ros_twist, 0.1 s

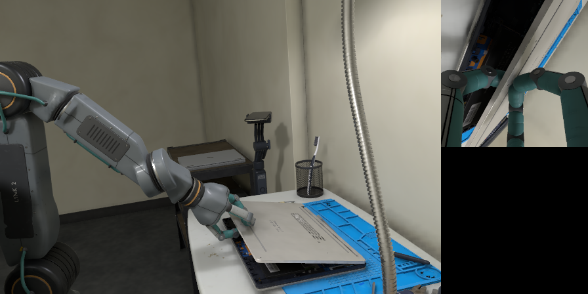R 363 -325 64, 64 -42 -65, 44 -49 75, 1, tips 0 -11 135, 6 4 132, -5 5 132. Camera -351 -744 442, 81 54 -23, 53 -84 -9

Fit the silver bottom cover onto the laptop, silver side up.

twist: {linear: {x: -0.002, y: 0.003, z: -0.021}, angular: {x: 0.03, y: 0.03, z: 0.00}}
gripper: {position: 0.016}
thumb: {thumb_x: 0.000, thumb_y: 0.000, thumb_z: 0.000}
index: {index_x: 0.000, index_y: 0.000, index_z: 0.000}
middle: {middle_x: 0.000, middle_y: 0.000, middle_z: 0.000}
